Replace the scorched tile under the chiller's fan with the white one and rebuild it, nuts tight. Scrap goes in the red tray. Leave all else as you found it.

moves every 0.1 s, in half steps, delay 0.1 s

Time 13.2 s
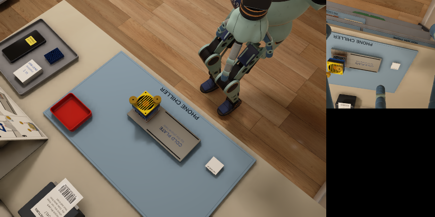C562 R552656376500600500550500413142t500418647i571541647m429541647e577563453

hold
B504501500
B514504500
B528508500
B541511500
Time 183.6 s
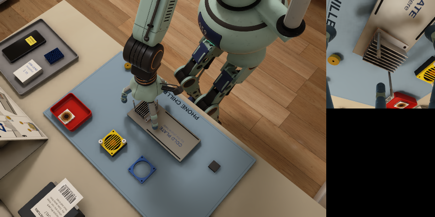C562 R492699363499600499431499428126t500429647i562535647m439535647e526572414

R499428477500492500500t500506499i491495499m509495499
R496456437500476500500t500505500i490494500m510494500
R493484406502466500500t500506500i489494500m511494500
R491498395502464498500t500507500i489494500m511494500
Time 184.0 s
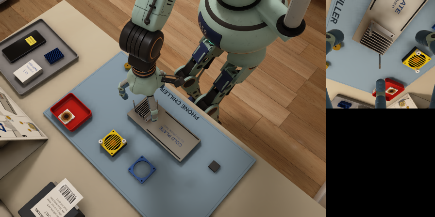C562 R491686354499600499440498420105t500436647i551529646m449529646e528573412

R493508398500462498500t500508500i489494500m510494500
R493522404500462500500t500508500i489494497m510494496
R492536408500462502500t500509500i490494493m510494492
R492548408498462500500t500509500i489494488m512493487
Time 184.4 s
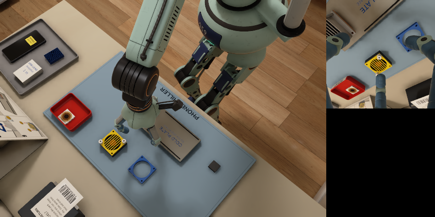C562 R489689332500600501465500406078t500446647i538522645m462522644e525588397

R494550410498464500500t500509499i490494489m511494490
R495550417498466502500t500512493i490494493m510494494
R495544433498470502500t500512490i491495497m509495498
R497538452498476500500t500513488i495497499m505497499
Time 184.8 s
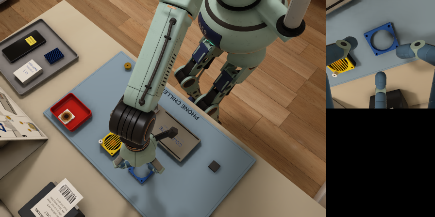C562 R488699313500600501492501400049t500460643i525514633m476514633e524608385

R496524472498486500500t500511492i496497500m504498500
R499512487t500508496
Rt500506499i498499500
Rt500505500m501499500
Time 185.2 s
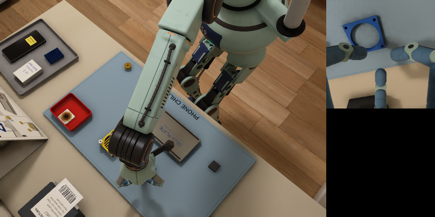C562 R488704308500600500501500400033t500473633i520511633m480512633e524614382

Rt500500501
Rt500503500
R498510500
R496530499500498500500t500503499
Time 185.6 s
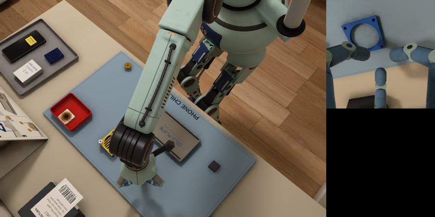C562 R488704308500600500500500400029t500476633i519511633m481511633e523615382

R496546499
R498550500
R500540500
R500530500
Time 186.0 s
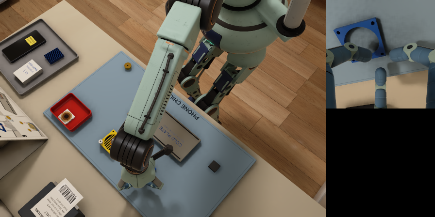C562 R487713308500600500501500400028t500478633i519511633m481511633e523621380

R500518500
hold
hold
hold
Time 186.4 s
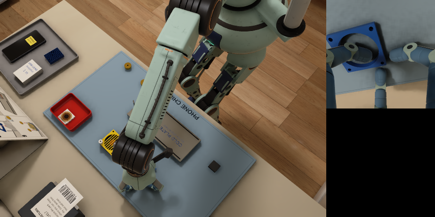C562 R487716308500600500501500400028t500478633i519511633m481511633e522622380

Rt500504500i495497500m505497500
hold
Rt500504500
Rt500504500i495497500m505497500
Rt500504500i495497500m505497500
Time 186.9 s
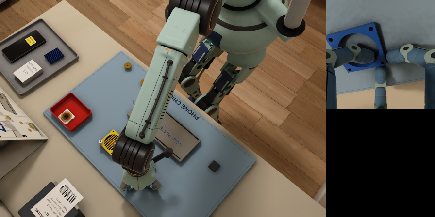C562 R487716308500600500501500400018t500482633i515509633m486508633e522622380

Rt500504500i495497500m505497500
Rt500499500i499499499m501499499
Rt500501498i497498497m504498497
Rt500504497i494497495m506496495
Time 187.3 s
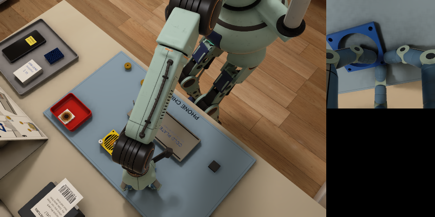C562 R487716308500600500501500400013t500484633i512507633m488507634e522622380

Rt500505496i493496494m507496494
R500496500t500505497i493497495m507496495
R500490500
R500480500
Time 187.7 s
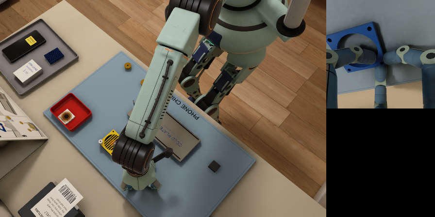C562 R487716308500600500501500400012t500484632i512506632m489506633e523621380

R500472500
R499460506
R500446516
R501440539
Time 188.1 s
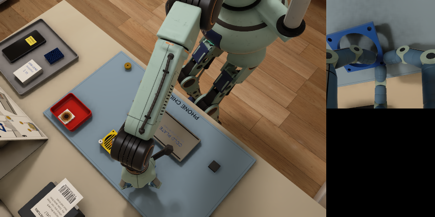C562 R487709309500600500501500400012t500484632i511506632m489506633e523614382

R502440564
R502442580
R503446585
R503452585
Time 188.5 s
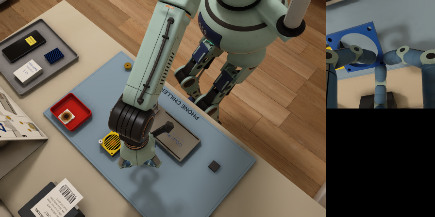C562 R488696323500600499501499400012t500484632i511507632m489506632e524592394

R501456586i494496496m506495495
R503468587
R502484582
R502494570
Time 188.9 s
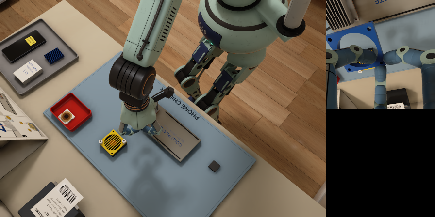C562 R488688342500600499501499400012t500484632i511506632m489506632e526577407

R500500553
R501500533
R501500513
hold
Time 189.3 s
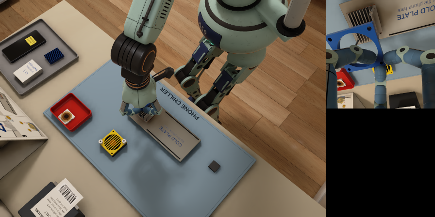C562 R489687352500600499501499400012t500484632i511506632m489506632e526574412

hold
hold
R503506503504500501500
R505514503
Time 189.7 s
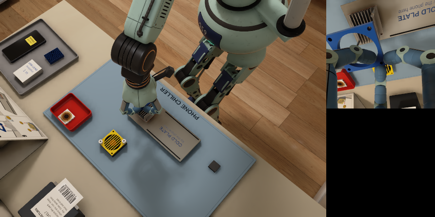C562 R489687352500600500501500400012t500484632i511506632m489506632e526574411

R508518502504502501500
R507516504503504503500
R504512501
R502508500
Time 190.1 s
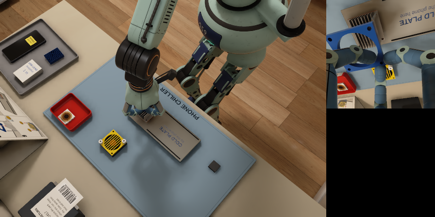C562 R490691353499600503500503400012t500484632i511506632m489506632e526575409

R500508500
R500508500i495496497
R500506500
R500506500
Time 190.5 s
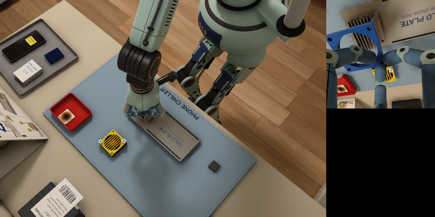C562 R490693353499600503500503400012t500484632i511506632m489506632e526576409

R500508500504500499500
R500510498508500500500
R500510498510500500500
R500508498508500500500
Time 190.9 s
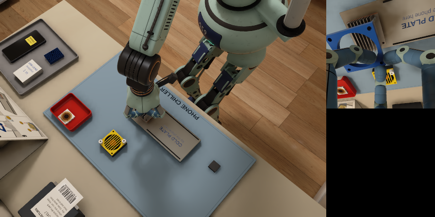C562 R490695353499600507500507400012t500484632i511506632m489506632e525578406

R500508498
R500508500502500500500
R500508500
R500506500
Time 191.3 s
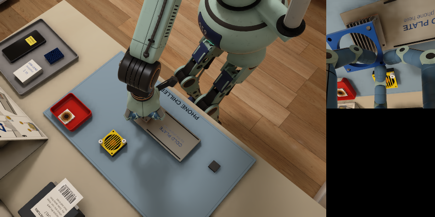C562 R490696353499599510500510401012t500484632i511506632m489506632e525580405

hold
hold
hold
R500506500496500501500t500506496m505494495
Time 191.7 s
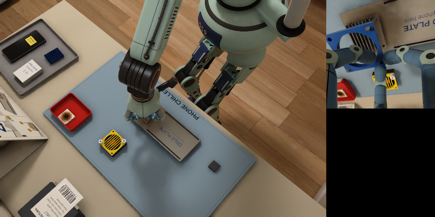C562 R490697353499599510500510401012t500484632i511506632m489506632e525580405

R500512502492500500500
R500522502490500500500
R500530502492500500500
R500524500
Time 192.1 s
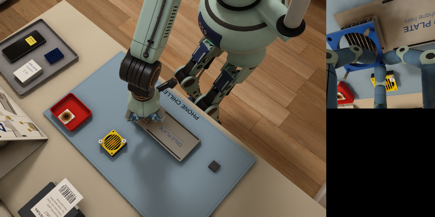C562 R490701353499600504500504400012t500484632i511506632m489506632e524580405

R500514500498500500500
hold
hold
hold
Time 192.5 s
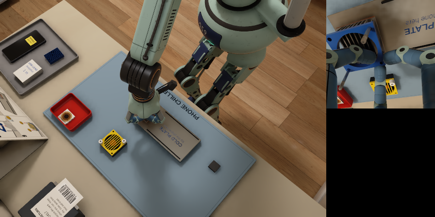C562 R490703353499600503500503400012t500484632i511506632m489506632e523581405

Rt500504498i497497498m504496497
Rt500501499i499499499m502499499
Rt500499500i501501500m499501500
Rt500497500i503502500m497502500
Rt500494500i505503500m495503500
Rt500493500i507504500m493504500
Rt500497500
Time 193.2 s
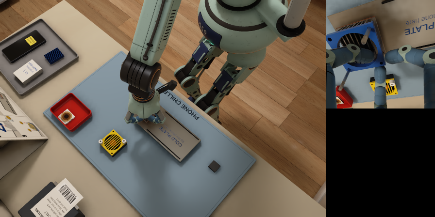C562 R490703353499600503500503400023t500478632i516509632m484509632e523581405

hold
Ri501501500m499501500
hold
R500498500
R500490500
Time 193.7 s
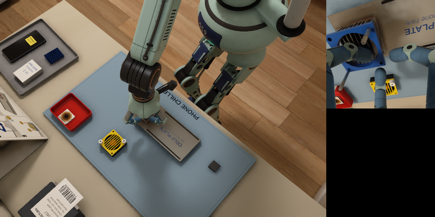C562 R490703353499600503500503400028t500478632i519511633m481511633e523581405

R500480500
R500468500498500500500
R500458500
R500450500498500498500
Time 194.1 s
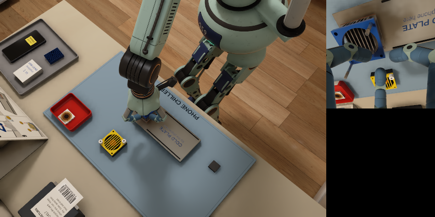C562 R490696353499600502499502400028t500478632i519511633m481511633e525577408

R500446500497498497500
R500454502
R500466500498500500500
R498480498
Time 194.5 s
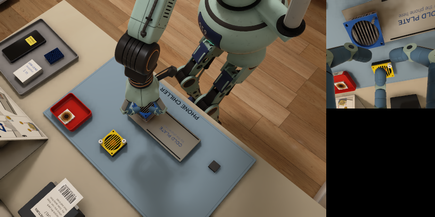C562 R490686353500600500500500400028t500478632i519511633m481511633e528573412

hold
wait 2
Rt500498502i502501502m498501502
Rt500485511i513507511m487508511
Rt500464516i532518516m468519516
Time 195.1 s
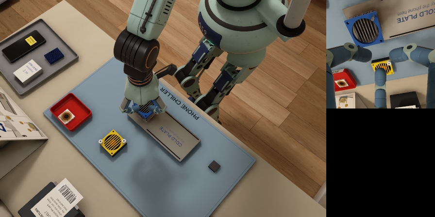C562 R490685353500600500500500400030t500476634i520512634m480511634e528572413

Rt500450512i545526512m455526512
Rt500461504i539523503m461523503
Rt500474498
hold
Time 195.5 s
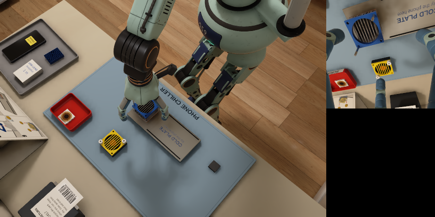C562 R490686353500600500500500400134t500426648i566538648m434538648e528572413

hold
hold
R484500490500512500500t500512500i490494500m510494500
R466500478500524500500t500513500
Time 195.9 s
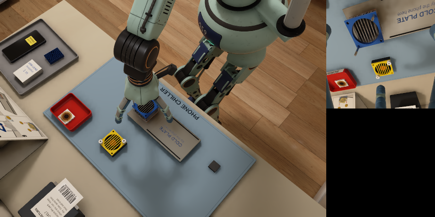C562 R490685353500600500499500400142t500418647i570541647m430541647e527573412

R454502469500532500500t500511499i491494499m509494499
R448502466500536500500t500507499i491495499m508495499
R448508466500536500500t500506500i490495500m509495500
R448516466500538502500t500505500i489494500m510494500
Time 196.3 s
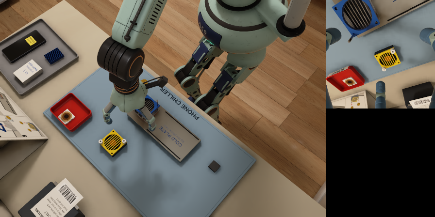C562 R479686346500600500474501403115t500433647i556532646m443533647e521581406

R454530469500538502500t500505500i489494500m510494500
R465542475498536502500t500507500i491494500m510494500
R468550478498536502500t500508500i496497500m504498500
R472550481500536500500t500509500i497498500m504498500
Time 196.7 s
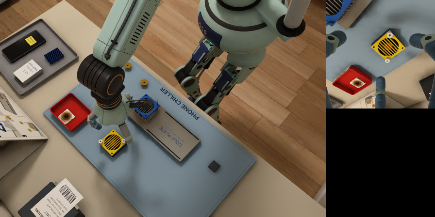C562 R470693340500600500448500415092t500441647i544526647m455526647e515592400

R475548484500532500500t500509500
R480540487498526502500t500499500i495497500m505497500
R491522494498514502500t500501500i499500500m501499500
Rt500502500i498499500m502499500
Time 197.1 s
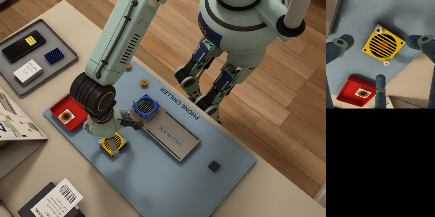C562 R465703337500600500430500428083t500447647i541524647m458524647e512600397

R500500500t500508499i494497499m506497499
Rt500503500i501501500m499501500
R500502500
R500514500
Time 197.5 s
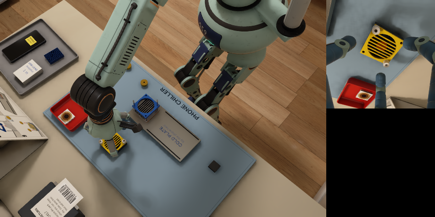C562 R465703336500600500430500428076t500452646i539523646m460523646e512600397

R500530500t500499500i502501500m498501500
R500534500
R500532498i501500500
R500524500
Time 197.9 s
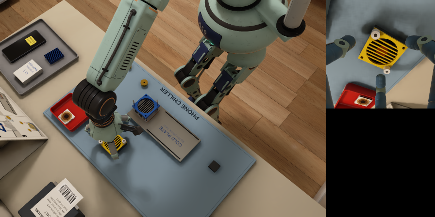C562 R465709336500600500430500428081t500451647i542524646m458525647e511603396

R500518500
R500510500
hold
hold
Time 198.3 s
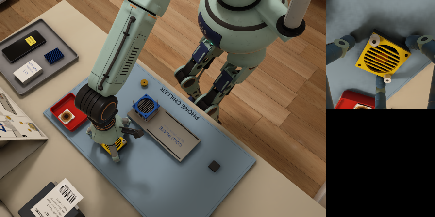C562 R465712336500600500430500428082t500451647i542524647m458525647e510605395

hold
Rt500505500i496498500m504497500
hold
Rt500505500i496498500m504497500
Rt500505500i496497500m504498500
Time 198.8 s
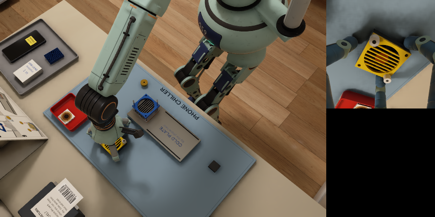C562 R465712336500600500430500428073t500456647i539523647m461522647e510605395

Rt500505500i496497500m505498500
Rt500505500i496497500m505498500
Rt500505500i500501500m501500500
Rt500505500i500501500m500501500
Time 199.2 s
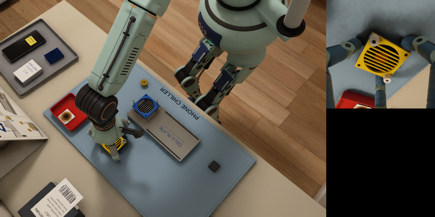C562 R465712336500600500430500428066t500462647i537520647m464521647e510605395

Rt500505500
Rt500505500
Rt500501500i499500500m501499500
Rt500503499i493496499m507496499
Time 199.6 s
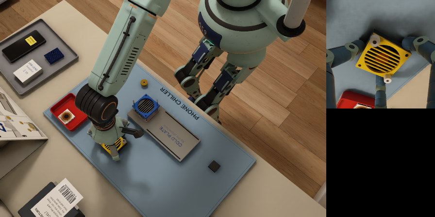C562 R465712336500600500430500428064t500466647i537521647m463522647e510605395

Rt500507497i488493497m512493497
Rt500509497i486492496m514492496
R500494500
R500486500i487494497
R500476500m513494497
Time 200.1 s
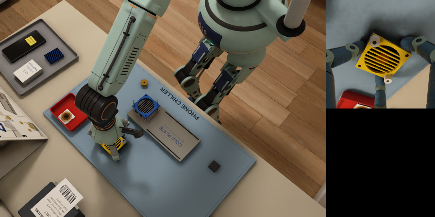C562 R465711336500600500430500428060t500467646i536520646m465520646e511604396

R500468500
R503458503
R508446508
R513438515
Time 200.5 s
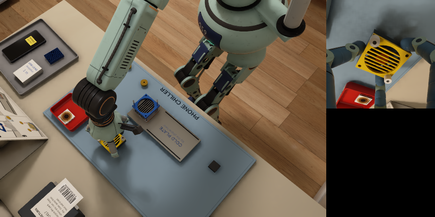C562 R466703337500600500430500428060t500467646i536520646m465520646e513598398

R519434523
R526432529
R532436532
R538450540
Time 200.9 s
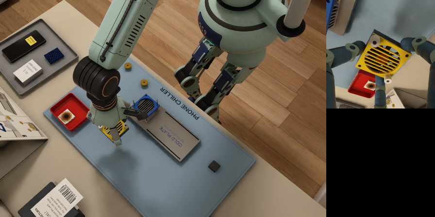C562 R470689342500600499430499428060t500467646i536520646m465520646e518585405

R546472550
R551488555
R551494555
R545498547
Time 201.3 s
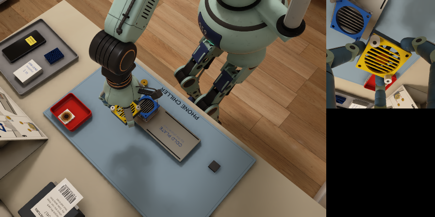C562 R481683353500600499430499428060t500467646i536520646m465520646e525573414

R538500540i487495497m514495497
R530500531
R521500523
R515500514
